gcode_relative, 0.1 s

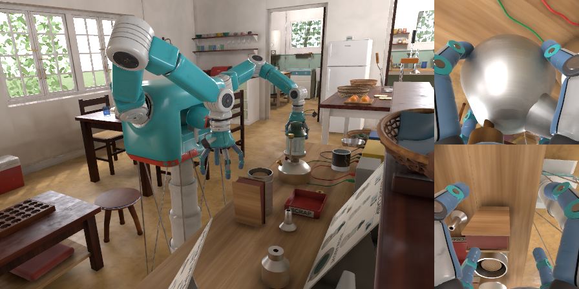R 338 -199 241, 1 1 -100, -75 66 0, 104, tips 0 -59 123, 59 0 123, 0 59 123, -59 0 123. L 321 544 158, 0 0 -100, 98 -22 0, 95, tips 0 56 124, 53 0 123, 0 -53 123, -54 0 123. Base. Camera 813 -929 587, -53 79 -29, 84 55 -4

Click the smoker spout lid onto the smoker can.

T1 G91 G1 X-5.0 Y-13.5 Z-6.7
T2 G91 G1 X-0.4 Y-2.4 Z24.2 A0.0 B-0.1 C-8.0 S79.8
